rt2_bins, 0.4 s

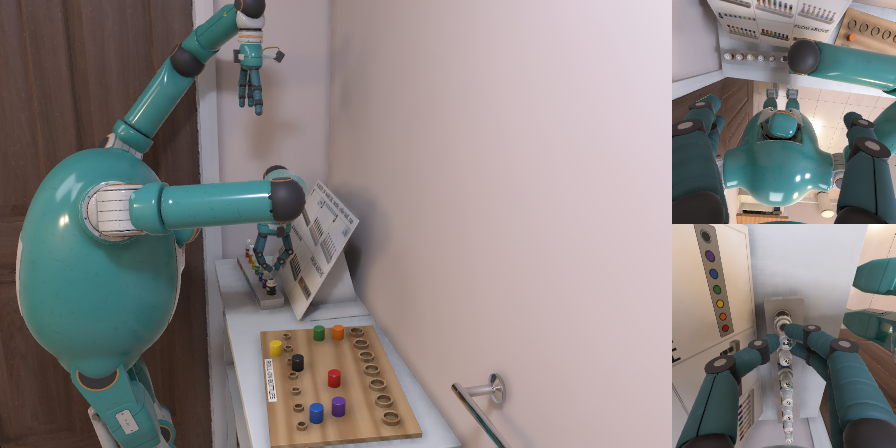R 377 -44 113, -7 -1 -100, -100 -1 7, 6, tips 0 -12 144, 12 9 145, -12 13 147. L 340 -4 528, 0 0 -100, 0 -100 0, 126, tips 0 75 145, 12 -74 147, -12 -74 147. Base. Camera 30 -1487 723, 32 89 -32, 94 -33 3

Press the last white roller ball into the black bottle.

0 129 128 123 128 128 128 255 128 128 128 128 129 129 128 128 128 128 128 128 128 128 128 0 128 128 128 128 128 128 128 128 128 128 128 128
